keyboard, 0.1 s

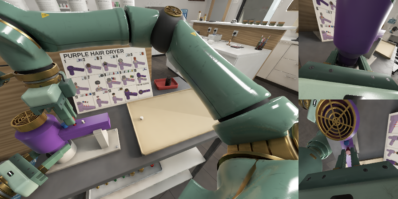R -230 237 209, 0 100 -1, -35 1 94, 15. L -302 343 187, 41 8 91, 91 0 -42, 53. Base. Head -42 39. Camera 409, 0 62 78, 100 0 0

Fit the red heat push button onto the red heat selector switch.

R> f3 x7 L> x9
